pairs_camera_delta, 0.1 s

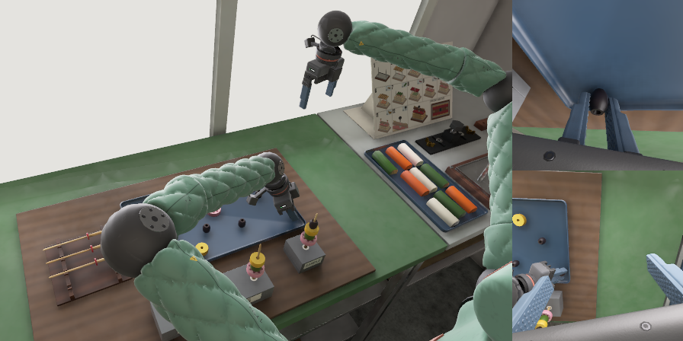R 177 -213 1167, -12 73 67, 72 -40 56, 110. L 113 130 1211, 39 65 65, -7 -68 73, 20. Base. Camera 1809, 12 -73 -67

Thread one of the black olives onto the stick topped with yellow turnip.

R: position x=+0 y=+0 z=+0 | L: position x=+1 y=-3 z=-3 grip=-1 | base forward=+0 left=+0 turn_left=+0.0
